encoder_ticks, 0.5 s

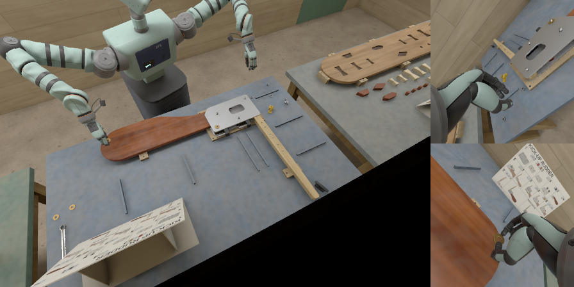R joints 65 134 -72 140 82 -41 69, 362 -420 96, 0 2 -100, 98 -20 -1, 9, tips 14 24 90, 15 54 92, 5 38 53. L joints 82 110 -67 124 106 -59 45, 467 353 151, 1 0 -100, -98 20 0, 12, tips 13 -27 104, 18 -52 105, 3 -51 105. Torso joints 192. Base. Camera 1047 -338 845, -41 31 -85, 64 77 -3
2788,3572,1231,3645,2981,1586,2832,9,14,24,90,15,54,92,5,38,53,2982,3301,1290,3456,3249,1378,2564,12,13,-27,104,18,-52,105,3,-51,105,192,0,0,2048

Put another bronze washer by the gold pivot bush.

2514,3471,1599,3686,2935,1481,3091,0,15,31,88,16,48,89,5,38,53,2982,3302,1290,3456,3250,1379,2563,13,13,-26,104,18,-52,105,3,-52,105,192,0,0,2048
